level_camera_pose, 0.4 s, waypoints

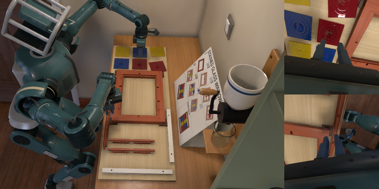R -112 1013 799, 0 100 0, -93 0 -37, 15. L 30 1012 1227, 0 100 0, -1 0 -100, 32. Base. Camera 1118, 3 74 67, 100 -4 0
R472753450500600500407500463015 L508753557500600500499500400032 B500500500

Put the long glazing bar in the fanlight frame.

R469764450500600500400500500015 L508763559500600500499500400032
